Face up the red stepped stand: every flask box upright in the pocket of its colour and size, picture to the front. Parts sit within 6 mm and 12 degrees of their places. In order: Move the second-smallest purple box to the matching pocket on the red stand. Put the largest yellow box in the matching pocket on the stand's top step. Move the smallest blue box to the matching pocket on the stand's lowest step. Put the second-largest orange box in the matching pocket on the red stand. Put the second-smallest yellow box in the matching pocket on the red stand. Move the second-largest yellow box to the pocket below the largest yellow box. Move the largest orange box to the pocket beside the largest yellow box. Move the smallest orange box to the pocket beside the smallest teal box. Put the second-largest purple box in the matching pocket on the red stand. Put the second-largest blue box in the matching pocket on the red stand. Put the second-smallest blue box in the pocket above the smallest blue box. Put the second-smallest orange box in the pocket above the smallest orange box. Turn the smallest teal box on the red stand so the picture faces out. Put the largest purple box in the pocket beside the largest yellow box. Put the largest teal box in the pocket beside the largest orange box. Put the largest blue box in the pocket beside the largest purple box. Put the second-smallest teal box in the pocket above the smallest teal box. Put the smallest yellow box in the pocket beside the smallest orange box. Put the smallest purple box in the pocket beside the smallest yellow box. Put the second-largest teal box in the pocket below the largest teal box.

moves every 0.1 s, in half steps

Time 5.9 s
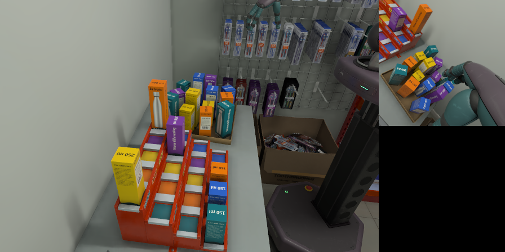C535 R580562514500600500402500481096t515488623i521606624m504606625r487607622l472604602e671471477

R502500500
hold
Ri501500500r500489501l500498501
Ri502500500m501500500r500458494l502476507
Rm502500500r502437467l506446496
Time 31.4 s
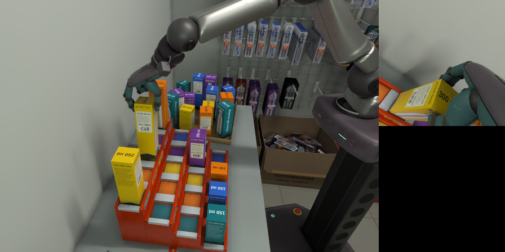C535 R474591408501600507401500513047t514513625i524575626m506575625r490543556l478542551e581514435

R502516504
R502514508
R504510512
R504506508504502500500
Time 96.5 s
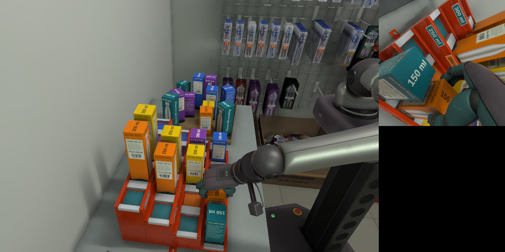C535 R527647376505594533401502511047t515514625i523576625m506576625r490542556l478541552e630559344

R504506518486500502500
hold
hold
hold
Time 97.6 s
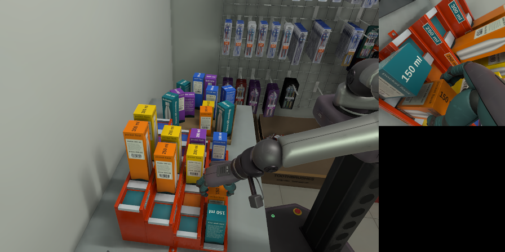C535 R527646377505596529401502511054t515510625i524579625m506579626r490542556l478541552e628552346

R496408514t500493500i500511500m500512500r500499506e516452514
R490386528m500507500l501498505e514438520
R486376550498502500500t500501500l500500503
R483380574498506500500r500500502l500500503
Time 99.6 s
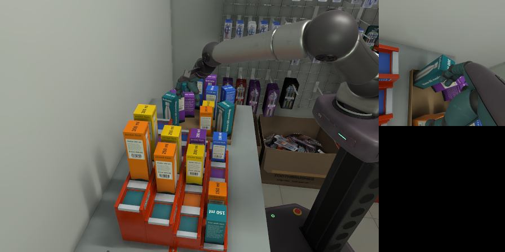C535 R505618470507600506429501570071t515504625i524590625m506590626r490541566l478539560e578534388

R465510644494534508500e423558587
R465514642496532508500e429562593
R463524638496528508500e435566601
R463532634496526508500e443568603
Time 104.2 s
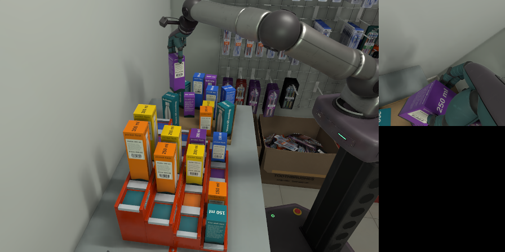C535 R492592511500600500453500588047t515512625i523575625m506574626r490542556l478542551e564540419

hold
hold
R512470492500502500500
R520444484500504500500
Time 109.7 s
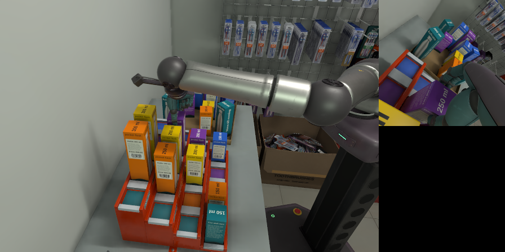C535 R496611425501600500511500599048t515512625i523575625m506575626r490543556l478542551e579564370

R502492500t500497500i500503500m500503500
R502478500500496500500t500496500i500505500m500505500
R504460504500492500500t500489500i500515500m500516499r500498503l501498503
R510444518500486498500t500493500i500512500m500513499r500499503l501497504
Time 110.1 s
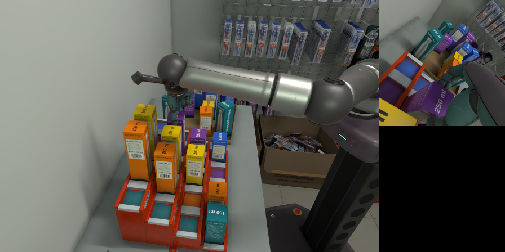C535 R496608425501600500509500600062t514505625i523582626m506582626r490543557l478542551e580562370

R518432540500480498500t500498500m500508499r500498506l500499503e512464498
R527422570500472498500r500499504l500499502e516454498
R537418594500466498500l500500502e518442502
R545424612500460496500r500500502e518432508
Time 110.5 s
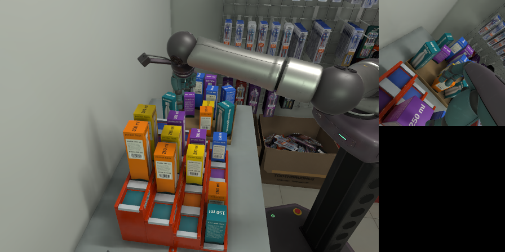C535 R499596434503600500495500600072t514503625i523590626m506590625r490541562l478540555e583554370

R551438622500458496500r500500502l501500502e516428516
R553456630502456496500m500499500r500500502e514426524
R555474635502454496500r500500502l500500502e510424534
R557492637502452496500r500500502l500500502e508420546
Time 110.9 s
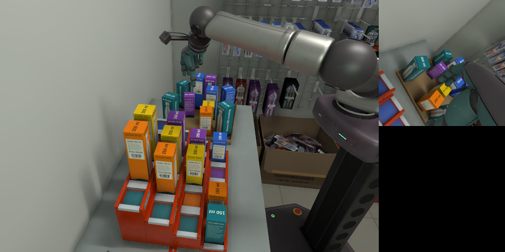C535 R507588455505600501470500595071t514503625i523590626m506590625r490541565l478540558e585541373

R557508637502450496500e503416562
R557524635502450496500e501412578
R555538631504450498500
R553552626504450498500
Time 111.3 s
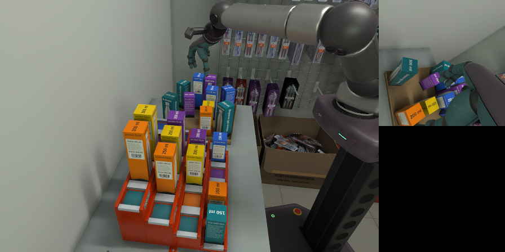C535 R516591477507600503444501583071t514503625i523590626m506590625r490541566l478540559e585527386

R551562622504450498500
R549568616504450498500
R545572606504450498500e512430670
R541574596504450498500e516450670
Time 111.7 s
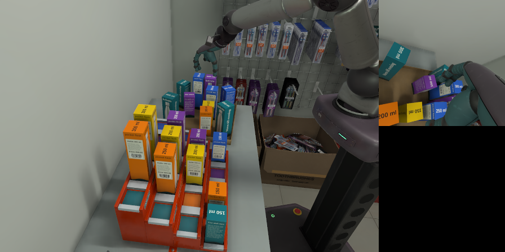C535 R524602497507600507423501564071t514503625i523590626m506590625r490541566l478540559e586512411

R537576586504452498500
R533576578504454500500
R531574570504458500500
R527568560504462500500
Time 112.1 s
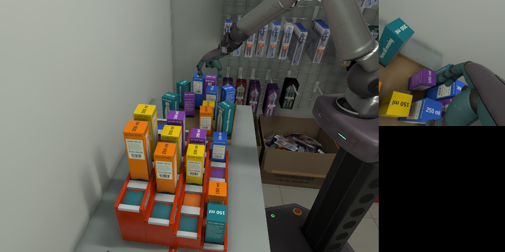C535 R530615511506599510409501541071t514503625i523590626m506590625r490541566l478540559e588508438

R524564550504466500500e493524594
R518554538504472502500e489526572
R516544528502478502500
R510526518502486502500
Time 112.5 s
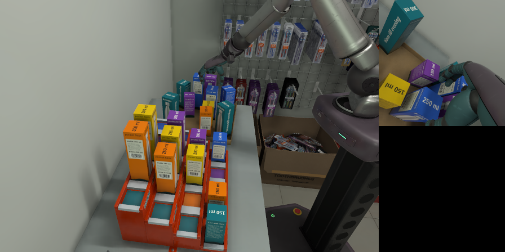C535 R532625519503599513403500525071t514503625i523590626m506590625r490541566l478540559e587512452

hold
hold
hold
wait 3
R504500494
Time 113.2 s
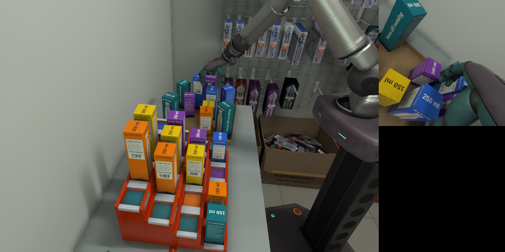C535 R533627520503599513402500522071t514503625i523590626m506590625r490541566l478540559e587514454

hold
hold
hold
hold
R502512500t501503500i500496500m500495500
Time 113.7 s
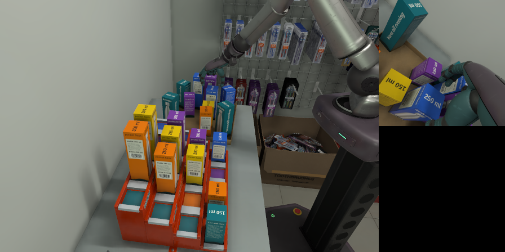C535 R533627519503599513402500522071t514503625i523590626m506590625r490541566l478540559e587513453

R502528500
R502542500t500503500i500496500m500495500
R502544500t500503500i500496500m500495500
R504534500t500503500i500496500m500495500
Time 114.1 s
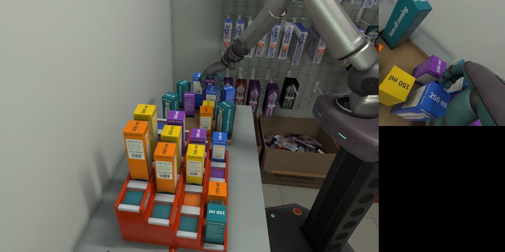C535 R533633519503599513402500522062t515507625i523585626m506583625r490541566l478540559e585516456

R504522500t500503500i500496500m500495500
R502510498t500503500i500495500m500495500
Rt500503500i500495500m500495500
Rt500504500i500495500m500495500
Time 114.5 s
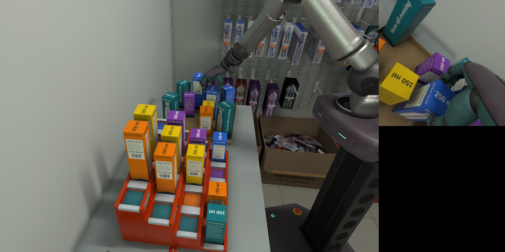C535 R533636519503599513402500522052t515510625i523579626m506577625r490541566l478540559e584518457

Ri500495500m500499500
Rt500499500i500495500
R502496500t500503499i500498499m500498499
R504488500t501511499i500496499m500494499r500500498l501500499
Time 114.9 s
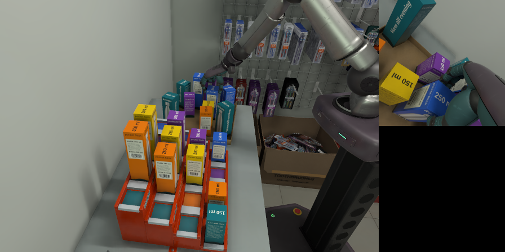C535 R533636519503599513402500522051t515510625i524575626m506576625r490541566l478540559e584518457

R504474500t501519498i499493499m500491498r500500497l501500497
R502446498t501520498i499491499m500491498
R502420498t501520497i499490498m500489497r500500497l501500498
R502396498t501520497i499489498r500500497l500500498
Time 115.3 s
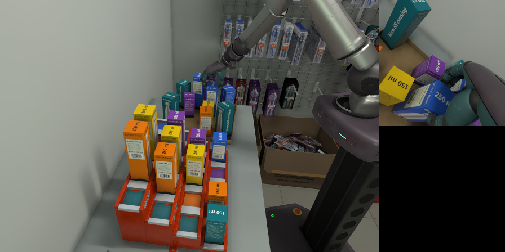C535 R533629519503599513402500522047t515513624i523575625m506575625r490541563l479540556e586514455

R502382500500500498500l500500498
R502374498r500500497l500500498e533458442
R502374500e533464444
R504382498i499490498r500501497l500501498e530468450
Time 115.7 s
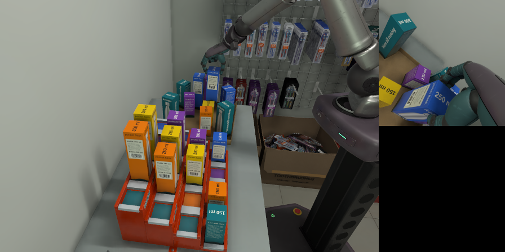C535 R533609519503599513402500522047t515512624i523575625m507574625r490540559l479540554e592507446

R504392500e528474460
R504416500
R502442500r500501498l500501499
R502470498
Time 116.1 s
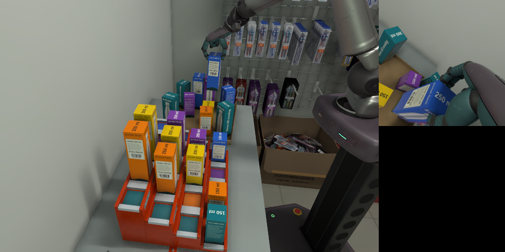C535 R533594519503599513402500522047t515512624i523574625m507574625r490542557l478541552e597503440

R502486500
hold
hold
hold
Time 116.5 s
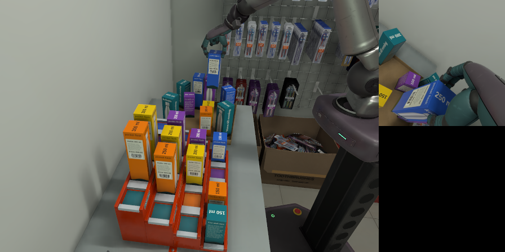C535 R533592519504599513402501522047t515512624i523574625m507574625r490542556l478541551e597503440

R496500484502498500500
R488502468
R477504442504498500500
R467504424504498500500
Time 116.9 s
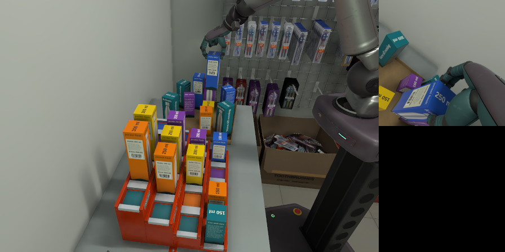C535 R531593515503599514402500521047t515512624i523574625m507574625r490542556l478541551e598502438

R457504400506496500500
R449504384506494500500
R443504371506494498500e505498424
R441504367506494498500e499504418
